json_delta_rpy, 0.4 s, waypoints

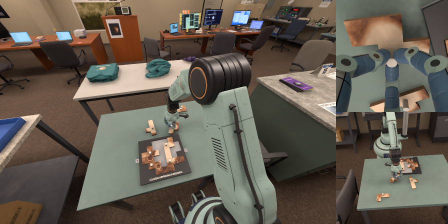R 482 -18 45, 0 0 -100, -45 89 0, 6, tips 0 -11 146, 9 5 146, -10 6 146. Base. Camera 49 180 663, 65 -26 -71, -37 -93 0

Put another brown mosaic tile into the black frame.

{"arm": {"position": {"x": -0.1, "y": 0.0, "z": 26.6}, "grip": 0.00, "thumb": {"thumb_x": 0.0, "thumb_y": 12.4, "thumb_z": -6.6}, "index": {"index_x": -15.8, "index_y": -8.8, "index_z": -10.6}, "middle": {"middle_x": 16.6, "middle_y": -9.1, "middle_z": -10.8}}, "base": {"forward": 0.0, "left": 0.1, "turn_left": 0.0}}
